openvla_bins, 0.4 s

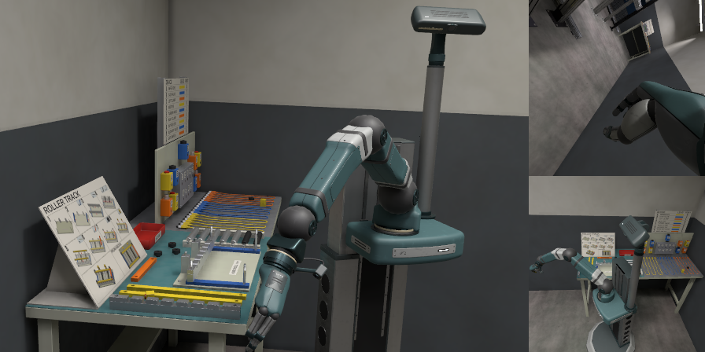R -23 305 1011, -43 88 19, -9 17 -98, 14, tips 15 27 124, 15 68 126, 6 44 74. Base. Camera 628, 4 -98 -19

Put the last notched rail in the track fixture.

128 128 128 128 128 128 37 128 128 128 128 128 128 128 128 128 29 129 123
